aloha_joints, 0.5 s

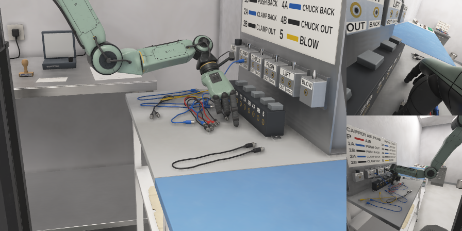R joints -11 18 79 -41 -93 104, 650 -31 20, 25 -4 -97, -2 -100 3, 64, tips 22 -2 150, 20 109 152, 8 54 76, -13 52 68. Torso joints 744. Base. Camera 219 -1326 477, 17 93 -32, 98 -18 -1
[-0.199, 0.320, 1.383, -0.716, -1.616, 1.808, 0.56, 0.022, -0.002, 0.150, 0.020, 0.109, 0.152, 0.008, 0.054, 0.076, -0.013, 0.052, 0.068, 0.744, 0.000, 0.000, 0.000]

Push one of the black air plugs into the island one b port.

[-0.195, 0.337, 1.353, -0.721, -1.619, 1.821, 0.40, 0.020, 0.005, 0.150, 0.020, 0.108, 0.151, 0.008, 0.054, 0.077, -0.013, 0.051, 0.069, 0.744, 0.000, 0.000, 0.000]
